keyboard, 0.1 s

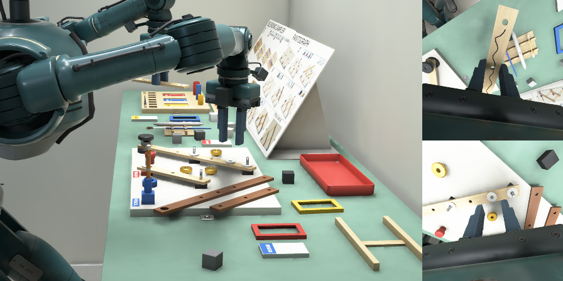R 52 369 1473, 0 100 -1, 83 0 -56, 31. L -126 302 1809, 0 100 0, 56 0 83, 25. Base. Camera 442, 1 25 97, 100 -2 0

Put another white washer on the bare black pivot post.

R> f6 L> x6
